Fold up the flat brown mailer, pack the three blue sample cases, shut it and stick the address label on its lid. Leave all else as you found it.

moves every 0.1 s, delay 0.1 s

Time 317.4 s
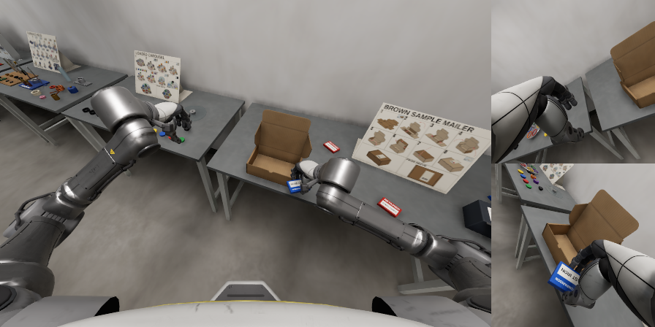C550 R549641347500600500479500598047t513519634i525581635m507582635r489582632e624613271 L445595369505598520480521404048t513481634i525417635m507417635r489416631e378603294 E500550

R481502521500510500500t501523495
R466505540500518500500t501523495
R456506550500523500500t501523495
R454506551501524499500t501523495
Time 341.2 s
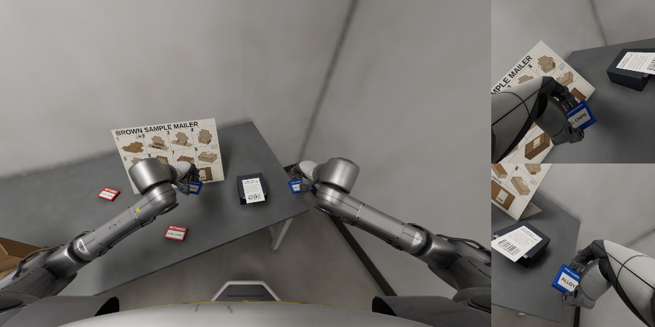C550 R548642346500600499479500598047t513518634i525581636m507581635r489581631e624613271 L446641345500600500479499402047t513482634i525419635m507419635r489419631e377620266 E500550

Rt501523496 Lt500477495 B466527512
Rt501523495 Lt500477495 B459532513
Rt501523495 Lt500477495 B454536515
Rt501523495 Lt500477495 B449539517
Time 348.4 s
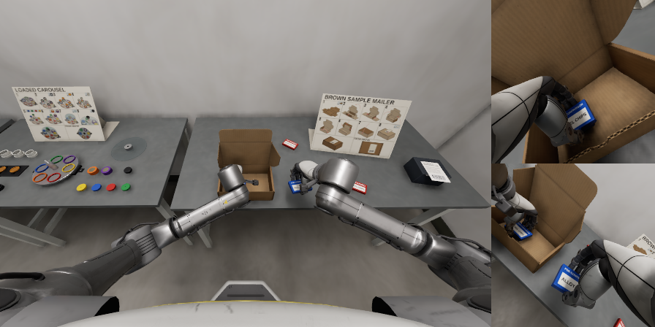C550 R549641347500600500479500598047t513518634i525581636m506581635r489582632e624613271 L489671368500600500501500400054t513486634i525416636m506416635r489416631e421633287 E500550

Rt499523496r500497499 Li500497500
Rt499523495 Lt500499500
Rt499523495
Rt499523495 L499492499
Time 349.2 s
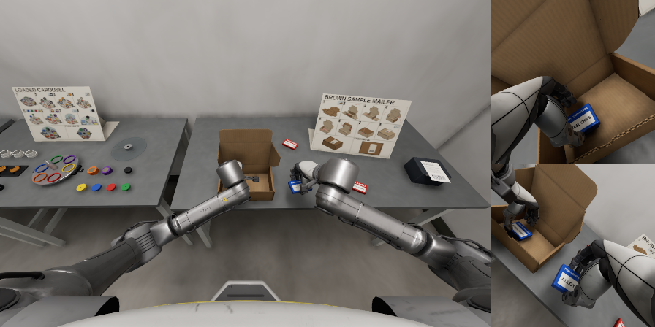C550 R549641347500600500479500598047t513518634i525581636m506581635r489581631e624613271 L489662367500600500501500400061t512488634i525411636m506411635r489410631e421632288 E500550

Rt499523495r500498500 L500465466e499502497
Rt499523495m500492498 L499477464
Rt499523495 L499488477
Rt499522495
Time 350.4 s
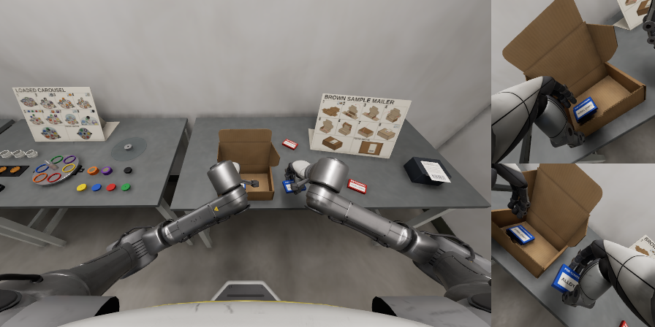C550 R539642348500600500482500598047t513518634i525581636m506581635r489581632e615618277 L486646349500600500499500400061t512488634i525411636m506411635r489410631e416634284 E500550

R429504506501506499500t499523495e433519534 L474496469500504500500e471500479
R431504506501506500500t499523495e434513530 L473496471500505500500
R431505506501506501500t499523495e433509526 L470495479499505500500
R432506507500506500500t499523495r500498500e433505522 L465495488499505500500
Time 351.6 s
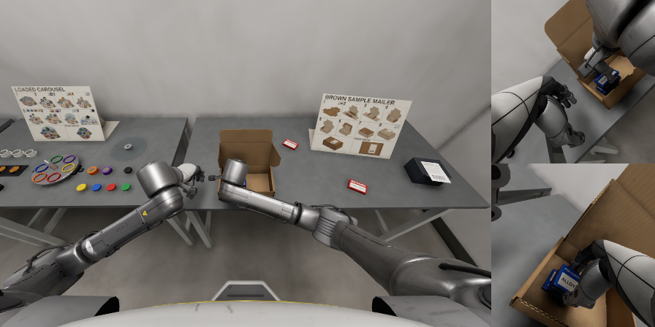C550 R486666367501600500499500600047t513518634i525581636m507581635r489581632e563628298 L448641346500600500479500402061t512488634i525411636m506411635r489410631e378620268 E500550

Rt498523495r500497499
Rt499523495
Rt499523495
Rt499523495
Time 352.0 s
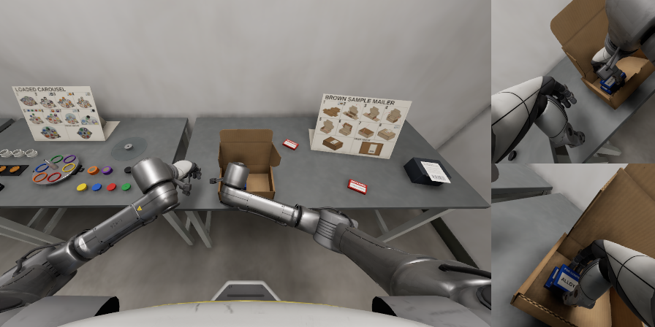C550 R486667368500600500499500600047t513518634i525581636m507581635r489581631e563628298 L447641347500600500479500402061t512488634i525411636m506411635r489410631e378620268 E500550

Rt499523496r500498500
Rt499523496 L502500499
Rt499523495 L503500499
Rt499523495
Rt499523495
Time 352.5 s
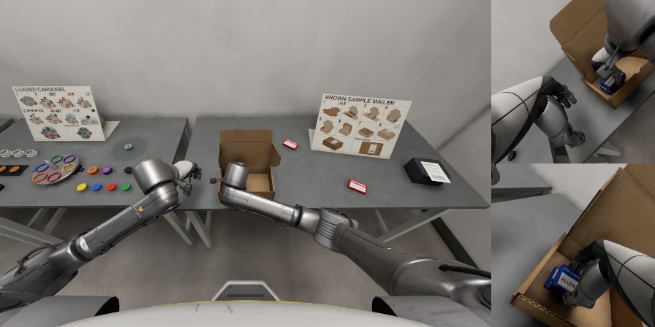C550 R486667368500600500499500600047t513518634i525581636m507581635r489582631e563628298 L448642347500600500480501402061t512488634i525411636m506411635r489410631e378620268 E500550

Rt499523496
Rt499514498i499493499m500495499r500498500
Rt500502500i500499500m500499500r500499500
Rt500499500i500501500m500501500r500501500
hold
Ri500501500m500501500r500502500
Rt500499500i500501500m500501500
Rt499496500i500504500m500504500r500504500
Rt499494500i500507500m500507500r500507500
Rt500497500m500505500
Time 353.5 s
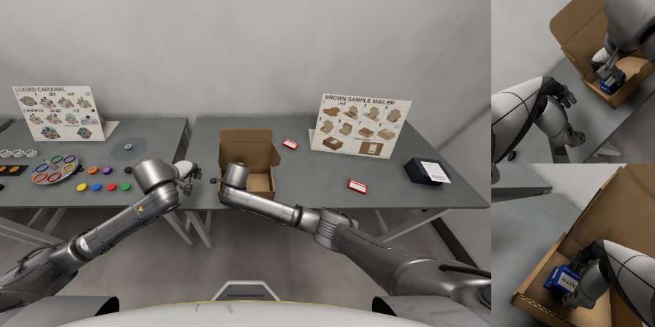C550 R486668368500600500499500600053t513515634i525584636m507584635r489585632e563628298 L447642347500600500480500402061t512488634i525411636m506411635r489410631e378620268 E500550

hold
Rt500501500
Ri499500500
R501489498
R501464493e502493509
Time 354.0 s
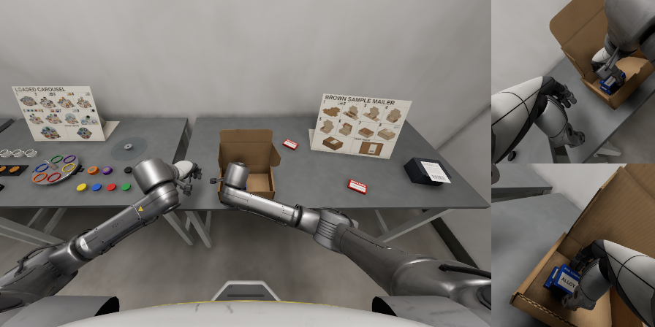C550 R486668368500600500499500600061t512512634i525590636m507589635r489590631e563628298 L447642347500600500480500402061t512488634i525411636m506411635r489410631e378620268 E500550

R501447481e502493510
R501449462
R502465457
R501482471
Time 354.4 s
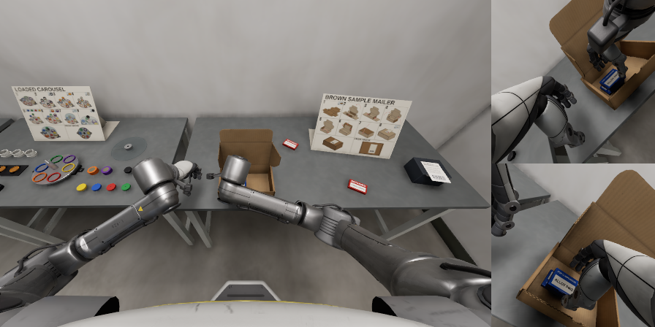C550 R487651360500600501499499600061t512512634i525590636m507589635r489590631e565627299 L447642347500600500480500402061t512488634i525411636m506411635r489410631e378620268 E500550

hold
hold
R501500500
R505499499t500502500i500498500m500498501r499497500 L502490502500498500500t501497500i500503500m500503500r500503500
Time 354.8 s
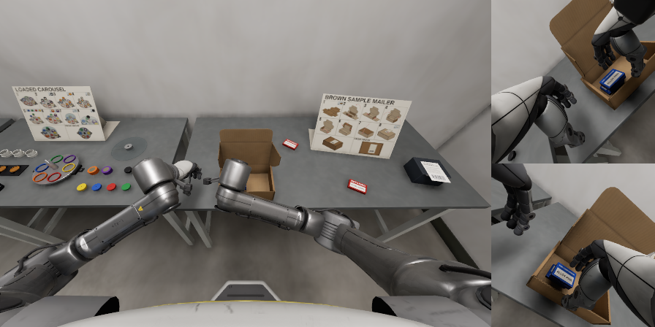C550 R487647353500600500499500600061t512512634i525590636m507589635r489590631e564628297 L447641347500600500480500402061t512488634i525411636m506411635r489410631e378620268 E500550

R515497498503500500500t501506500i500494500m500494501r499494500 L504469508502494500500t501493500i500506500m500506500r500506500
R525497498506500500500t501509500i500491500m500491500r500491500 L506451515503490500500t502490500i500509500m500509500r500509500
R530497499508500500500t502510500i500490500m500490500r500490500e531500492 L507442519504488500500t501496500i500505500m500505500r500505500
R530497499507500500500t502510500i500490500m500489500r500489500e532499492 L508444523504489500500t500497500i500505500m500505500r500505500
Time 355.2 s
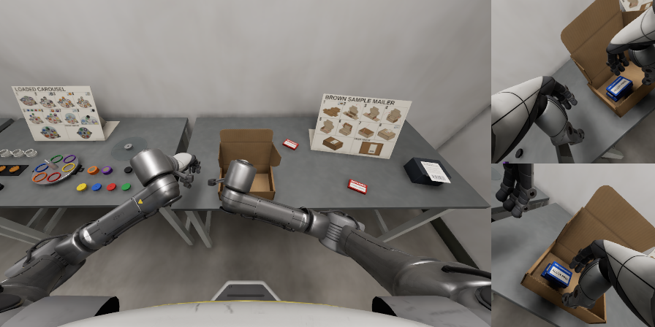C550 R492646354500600504499496600050t513518634i525584636m507583636r488584632e569629296 L449631351501600503487503401048t513482634i525417636m506417635r489416631e382619276 E500550

R529497499507500500500t502510500i500490500m500489500r500489500 L508453531504491500500t500497500
R528497499507500500500t502510500i500489500m500489500r500489500 L508466540503493500500i500503500
R528497500507500500500t502510500i500489499m500494499r500490500 L509479549503496500500t500497500i500503500m500501500
R529497500507500500500t501509500i500493499m500494499r500494500 L511489555503499501500t500501500i500501500e516482534
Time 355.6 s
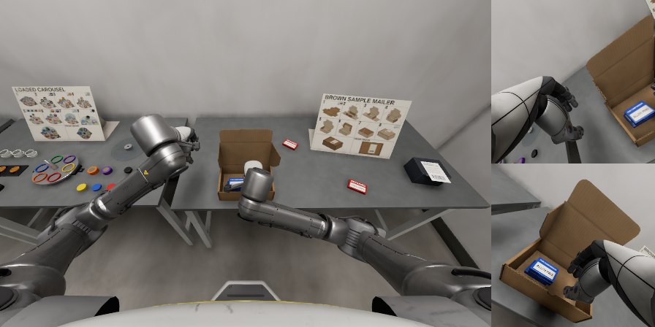C550 R503645354500599515499485599023t515530634i525570636m507569636r489570632e581629291 L451612364500600508500508400040t514478634i525422636m506422635r489421631e389613295 E500550

R529497500507500500500t501503500i500495500m500495500r500496500 L511494558504500501500t500499500i500499500e516482531
R523499502507500500500i500499500m499500500 L511494559504500500500i500499500e518483528
R508502507506500500500t501509497i499495498m500498499 L510494558504500500500e520483527
R497503510t500502500i500499500m500499500 L508495549504500500500
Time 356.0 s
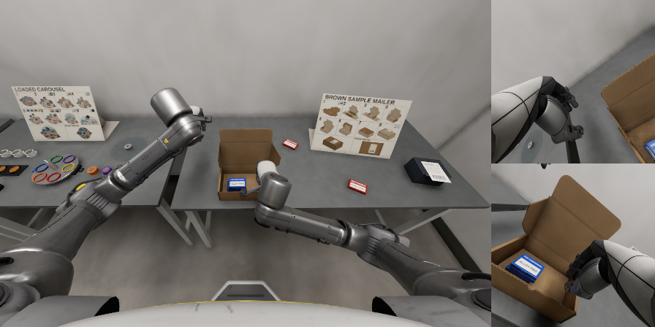C550 R514644355500597524499476597010t516537634i525562635m507563635r489563632e593628286 L455609387500599511502511401038t514477634i525422636m506422635r489421631e396605308 E500550

R495502507t500504499i500498500m500498500 L504498528
R497500502501500500500t500509497i500495498m500497499
R499499498t500498501i500501500m500499500
hold
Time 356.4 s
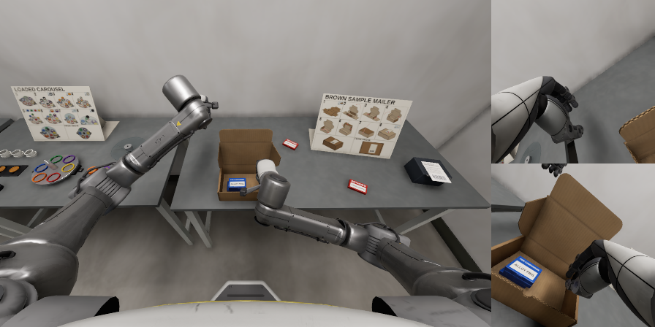C550 R513645358500596527499473596000t518544633i524558634m506561635r489563632e592628286 L458607401500599513502513401038t514476634i525422636m506422635r489421631e401601313 E500550

Rm500501501
L500500500
hold
L499500499
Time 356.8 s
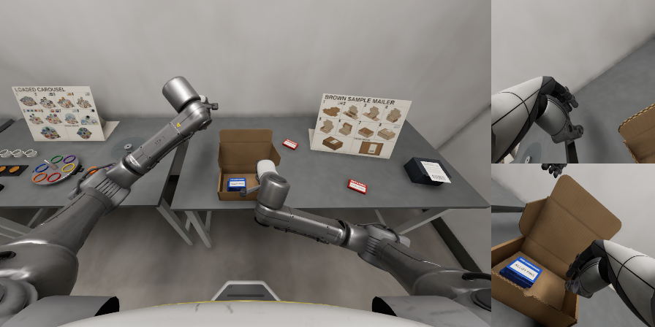C550 R513645358500596528499472596006t517539634i524561635m507562635r489563632e592628286 L457608401500599514502514401038t514476634i525422636m506422635r489421631e401602314 E500550

hold
L500499499
hold
L502499499
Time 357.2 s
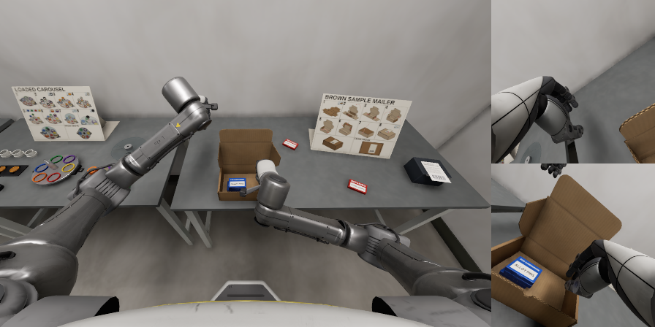C550 R513645358500596528499472596006t517539634i524561635m507562635r489563632e592628286 L457608401500599514502514401038t514476634i525422636m506422635r489421631e401602313 E500550

R500508507502500500500 L515498498
R499520515504500500500e500499501 L532497498501501500500
R499528521506500500500e499500500 L543496499502501500500
R499529523507501501500e497501500 L546496499
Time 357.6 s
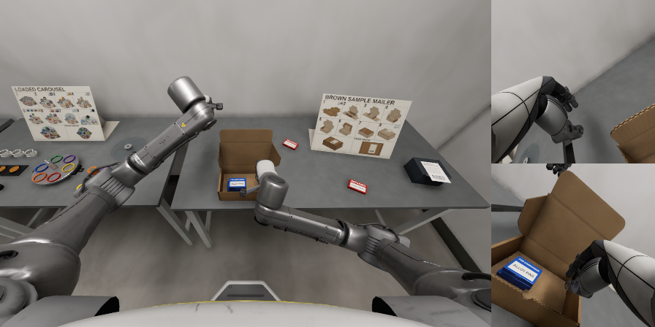C550 R513649361500595530499470595006t517539634i524561635m507562635r489563632e592628286 L463607401500599514501514401038t514476634i525422636m506422635r489421631e405602316 E500550

R499528523506501501500 L546496498502500500500
R499527522505500501500 L544496498
R499527523504499500500 L530497498
R500528522504500500500 L513498498501501500500
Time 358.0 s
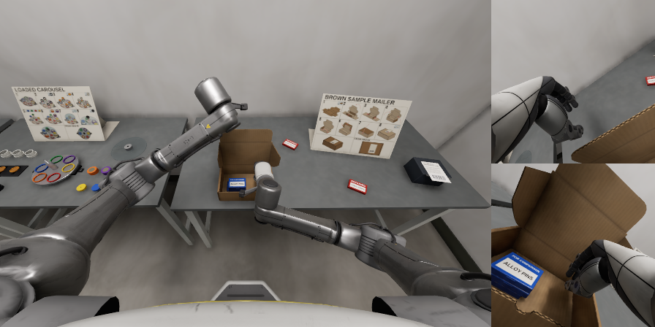C550 R512662372500593538500462593006t517539634i524561635m507562635r489563632e589629286 L483606401500599517501517401038t514476634i525422636m506422635r489421631e420601321 E500550

R499524516
R499519507e495501502
R500515502
R500514500
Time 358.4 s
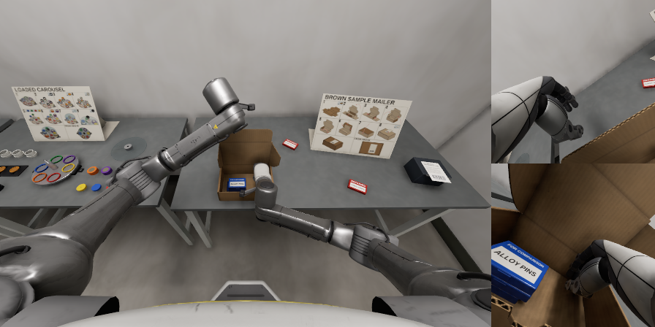C550 R512671378500592540500460592006t517539634i524561635m507562635r489563632e587630287 L485606401500598517500517402038t514476634i525422636m506422635r489421631e421601321 E500550

R500514500
R500515500
R500515501500500500500t499495502
Rt498490503
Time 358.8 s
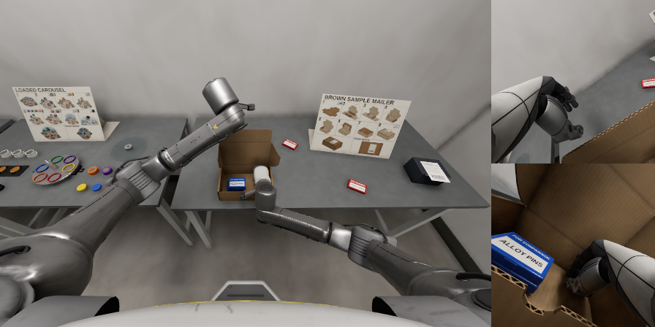C550 R512675379500591541500459591000t518547632i524561635m507562635r489563632e585630287 L485606401500598518500518402038t514476634i525422636m506422635r489421631e420602322 E500550

R501510501t497484505
Rt496480506
Rt496477506
Rt495475507
Rt495472507
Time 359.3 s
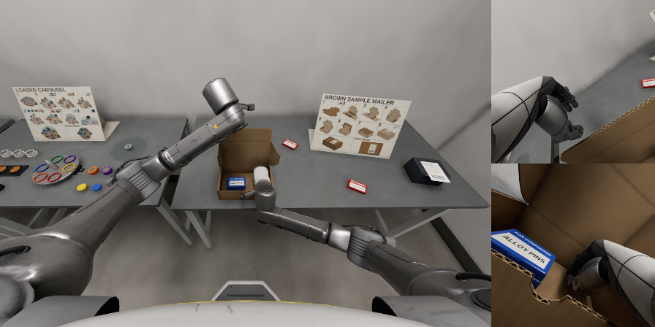C550 R511676379499591542500458591000t519551630i525563636m507562635r489563632e585631287 L485606401500598518500518402038t514476634i525422636m506422635r489421631e421602322 E500550

Rt494470507 L499499501
Rt494468507
Rt494465506i500499500
Rt493463506
Rt493461506
Rt493460506 L502499498
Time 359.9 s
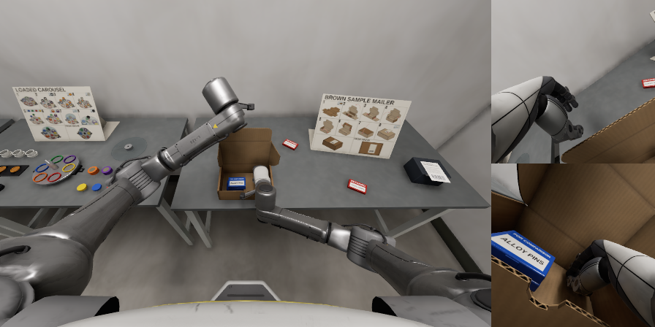C550 R511676380499591542500458591000t519549631i525563636m507562635r489563632e585631287 L484606401500598518500518402038t514476634i525422636m506422635r489421631e420601322 E500550

Rt493458506 L505499494
Rt492457505 L509500490
L513501487501500500500
L516501484
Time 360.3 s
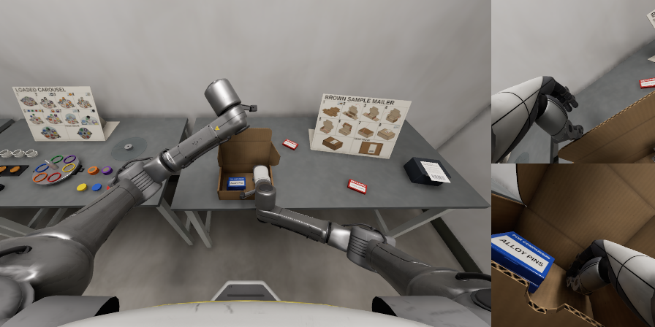C550 R511675380499591542500458591000t518548632i525562636m507562635r489563632e585631287 L487606399500598518500518402038t514476634i525422636m506422635r489421631e422602322 E500550

L520501479501500500500e510505499
L524501475501500500500e513505498
L525501474e515506498
L524503473501500500500t500501501
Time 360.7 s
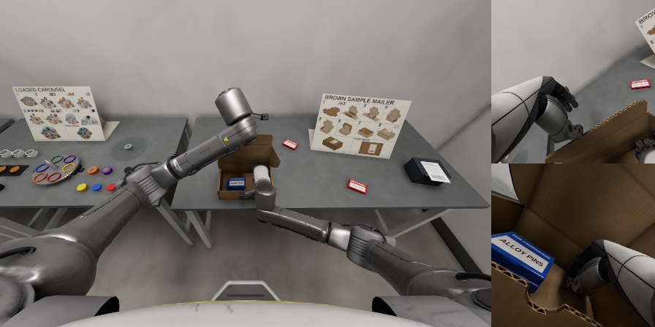C550 R511675380499591542500458591000t518548632i525562635m507562635r489563632e585631287 L495606390500598520500520402037t514475634i525422636m506422635r489421631e426605321 E500550

L521506472500500500500t500502501
L518508471498500500500
L514512471497500500500
L511517472495500500500t499504500
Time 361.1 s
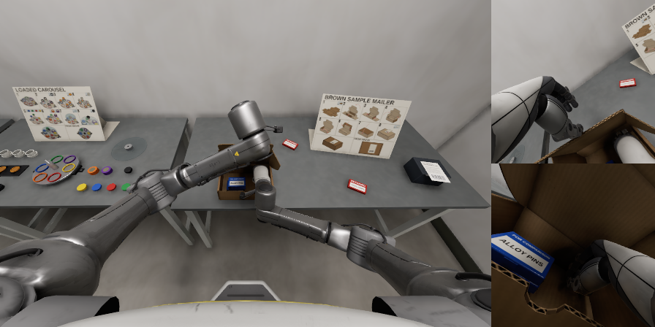C550 R511675380499591542500458591000t518548632i525562635m507562635r489563632e585631287 L503609379500598519501519402036t515474634i525422636m506422635r489421631e432609318 E500550

L507523478493500500500
L504529486490500500500t499506500e503510491
L502533496488500500500t498509501e497501498
L500532505485500500500t498510501e494493506
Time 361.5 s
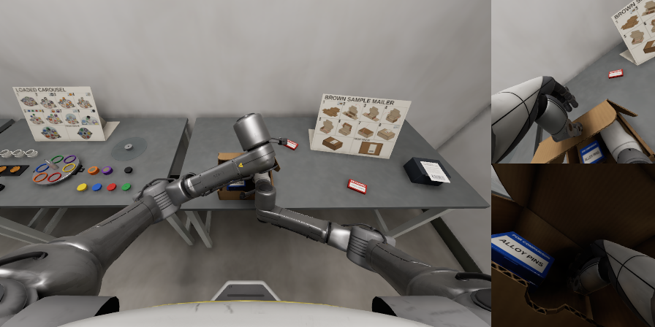C550 R511675380499591542500458591000t518548632i525562635m507562635r489563632e585631287 L506618371500600509500509400034t515472633i525422636m506422635r489421631e434614314 E500550

L500525512483500500500e500489510
L499517516482500500500t499508501e506487512
L499512519482500500500e506480517
L499508517485500500500t500501501e503478517
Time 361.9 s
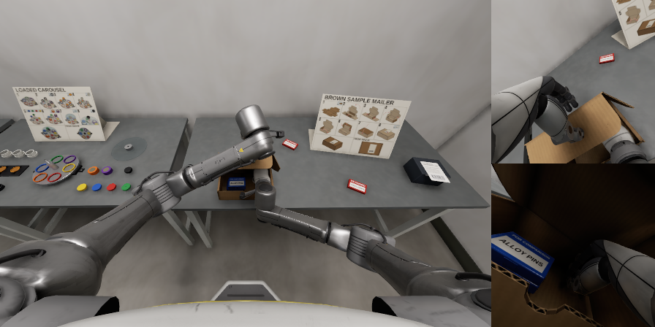C550 R511675380499591542500458591000t518548632i525562635m507562635r489563632e585631287 L506627374500599484500484401044t513483634i525422636m506422635r489421631e434610318 E500550

L498504511t501496500e500486511
Lt501492500
Rt493458504 L498501501t502489500
Lt502489499
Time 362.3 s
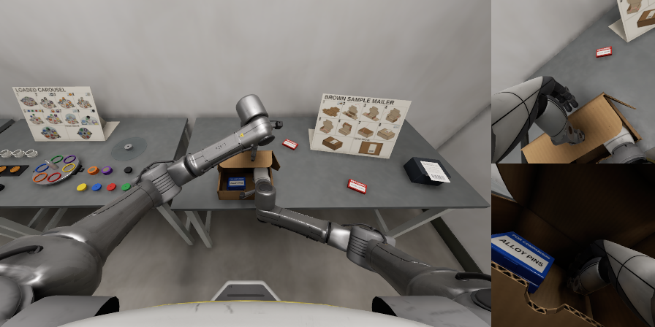C550 R511675380499591542500458591000t518548632i525562635m507562635r489563632e585631287 L506628377500596474500474404047t513485635i525422636m506422635r489421631e435604322 E500550

L499501501500500500500t502489499
Lt502490499
Lt502491499
Lt502491499
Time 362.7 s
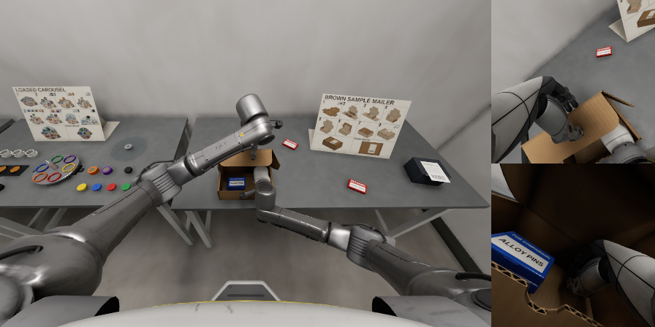C550 R511675380499591542500458591000t518547631i525562635m507562635r489563632e585631287 L506628377500596473500473404040t514478634i525422636m506422635r489421631e436604322 E500550

hold
hold
hold
R502500497t492454504i500504500m500504500r500504500
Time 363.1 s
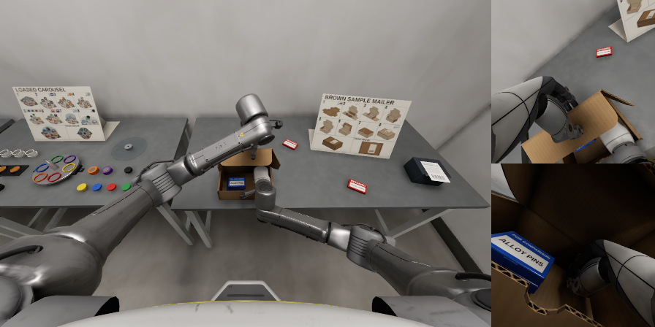C550 R511675380499591542500458591000t518547631i525562635m507562635r489563632e585631287 L506628377500596473500473404038t514476634i525422636m506422635r489421631e436604322 E500550

R502488494499500499500t492451503i500507500m500508500r500507500e506496502
R502477480501500499500e512498495
R502471465504499500500e517502485
R504465457504498502500t500498500e522502479
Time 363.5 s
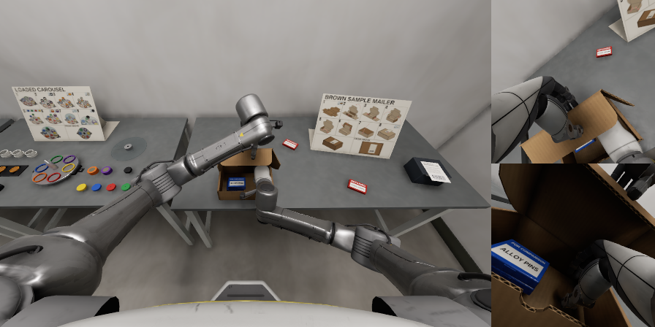C550 R512669374499590543500457590049t511504635i525569635m507569635r489569632e587630286 L506628377500596473500473404037t514476634i525422636m506422635r489421631e435604321 E500550

R507463457501497505500t504524501e526499478
R513466459497496508500t505529500e531495478
R520470462494496511500t504524498e538490477 Lt501496500
R531478470489496514500t502511498e548480479
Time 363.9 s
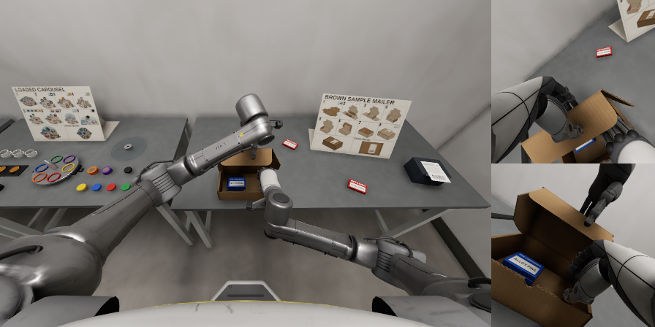C550 R515655358490590542499457590027t514526635i525569636m507570635r489570632e598630277 L506628377500596473500473404037t514475634i525422636m506422635r489421631e435604322 E500550

R541487479484495516500t501503499e557468480
R546491485481494518500t500499500e561458481
R544491490482494519500e558451485 Lt501496499
R534486509484496520500t500499500 Lt501496499
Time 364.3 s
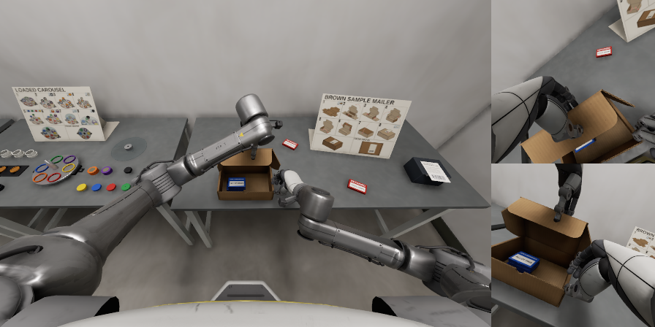C550 R530650349466592520500478598020t516533634i525569636m507570635r489570632e620618268 L506628377500596473500473404037t514475634i525422636m506422635r489421631e435604322 E500550

R525481530487497521500 Lt501497499
R518477544489498522500
R515478545490499520500
R510484530494500513500
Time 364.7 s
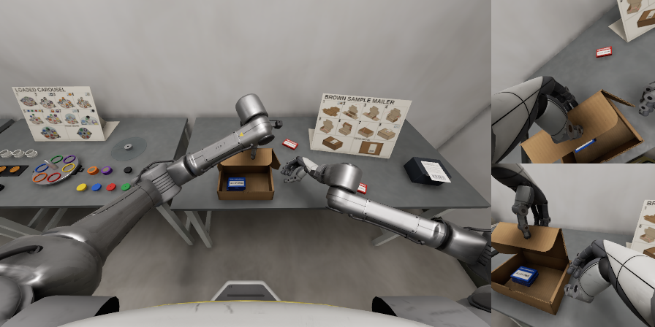C550 R539642361439579502499497600021t516532634i525569636m507570635r489570632e634600271 L506628377500596473500473404038t514476634i525422636m506422635r489421631e435604322 E500550

R504492512
hold
Lt501496500
hold
